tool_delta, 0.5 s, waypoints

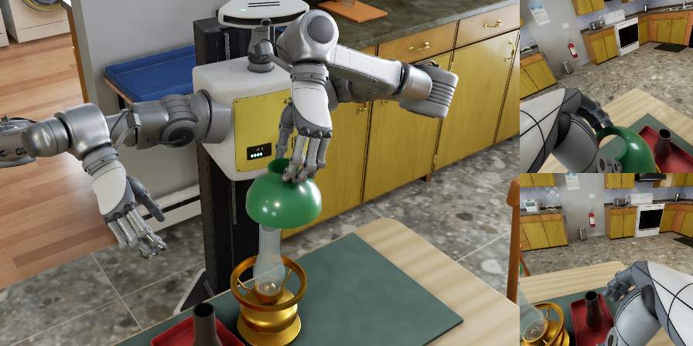R -191 698 868, 59 81 2, 4 0 -100, 74, tips 11 5 134, 25 96 135, 6 96 135, -11 96 131. L 39 579 895, -34 94 -11, -33 -1 94, 45, tips 14 -21 134, 26 -82 136, 7 -81 135, -11 -74 131. Camera 1790, -1 55 83, 100 1 0

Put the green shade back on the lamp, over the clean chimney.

R501500500500500500499t500500500i500500500m500500500r500500500 L506489570502501499486t506455483i497529492m499517495
